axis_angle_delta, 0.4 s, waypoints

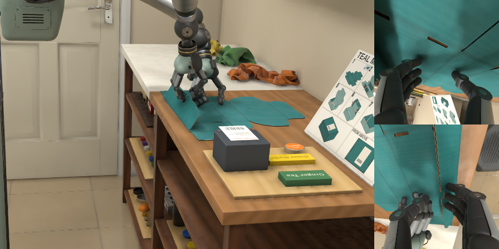R 543 -6 950, 14 21 -97, -99 1 -14, 31, tips 0 -24 145, 23 27 147, 0 25 147, -23 23 147. L 634 47 907, 8 -56 -83, 92 35 -15, 62, tips 0 41 145, 23 -38 147, 0 -39 147, -23 -39 147. Base. Camera 72 -1895 1489, 23 92 -32, 97 -22 5

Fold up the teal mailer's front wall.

right position: -0.2 -0.4 -0.1; rotation: 0.05 -0.94 -0.33 1.1; gripper: 2.8; thumb: 0.0 0.0 0.0; index: 0.0 -0.7 -0.1; middle: 0.0 -0.3 -0.2; ring: 0.0 0.0 -0.1
left position: -0.1 0.0 -0.8; rotation: 0.39 -0.89 0.22 0.7; gripper: 6.2; thumb: 0.0 0.0 0.0; index: 0.0 -0.2 0.1; middle: 0.0 0.0 -0.1; ring: 0.0 0.0 -0.1
base: 0.0 0.0 0.0
